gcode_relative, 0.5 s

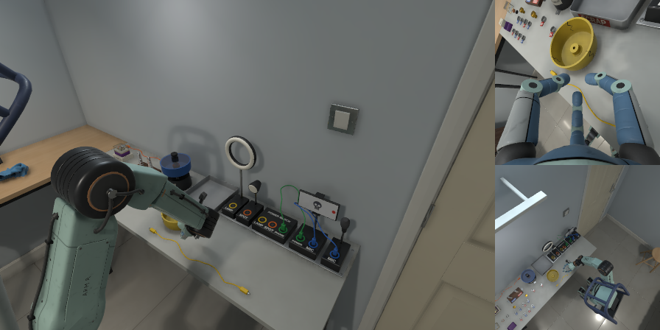R 423 157 110, 31 69 -65, 6 -70 -71, 29, tips 0 -22 147, 19 11 147, -20 11 147. Base. Camera -34 -437 818, 68 49 -54, 58 -82 -1

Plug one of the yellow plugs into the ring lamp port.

G91 G1 X-60.9 Y84.9 Z-24.4 A6.7 B12.1 C-7.4 S28.5
